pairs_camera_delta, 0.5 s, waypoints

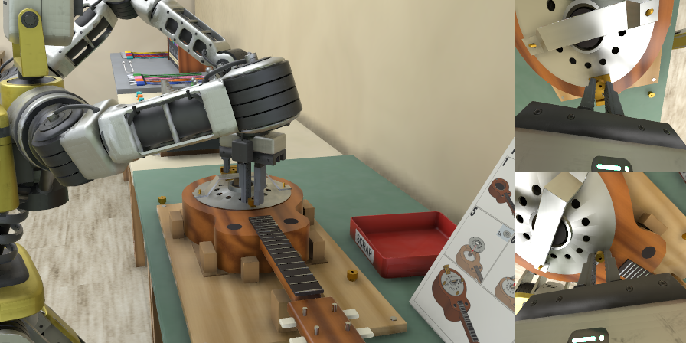R -8 45 1120, 0 95 31, 86 16 -48, 16. L -49 -10 1274, 0 95 31, -98 -7 20, 17. Base. Camera 485, 0 -95 -31

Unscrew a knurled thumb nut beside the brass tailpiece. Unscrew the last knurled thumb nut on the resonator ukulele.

R: position x=+0 y=+0 z=+0 rotation rx=+0.0 ry=+39.3 rz=+12.9 grip=+15 | L: position x=+0 y=+0 z=-1 rotation rx=+0.0 ry=+39.4 rz=+13.0 grip=+15 | base forward=+0 left=+0 turn_left=+0.0
